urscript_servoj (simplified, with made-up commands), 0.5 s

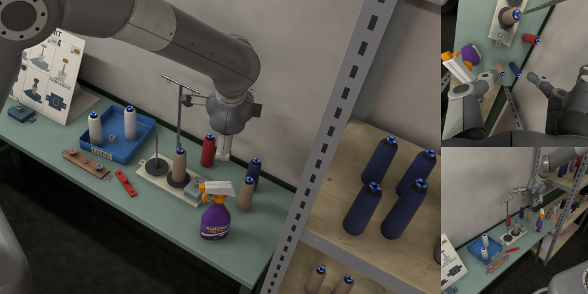R joints 14 23 10 103 0 48 -70, 654 -1 933, 25 19 -95, 69 65 31, 58, tips 0 -45 176, 30 125 157, 0 37 178, -30 125 157. Torso joints 666. Camera 129 -537 1642, 49 52 -70, 79 -60 10
servoj([0.2395, 0.3984, 0.1701, 1.8036, 0.0076, 0.8330, -1.2160])
rq_move(158)
set_thumb([0.000, -0.045, 0.176])
set_index([0.030, 0.125, 0.157])
set_middle([0.000, 0.037, 0.178])
set_ring([-0.030, 0.125, 0.157])
set_torso([0.666])

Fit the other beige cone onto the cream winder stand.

servoj([0.1938, 0.4726, 0.1535, 1.7398, -0.2007, 0.8101, -1.3662])
rq_move(182)
set_thumb([0.000, -0.037, 0.175])
set_index([0.030, 0.122, 0.158])
set_middle([0.000, 0.027, 0.176])
set_ring([-0.030, 0.123, 0.158])
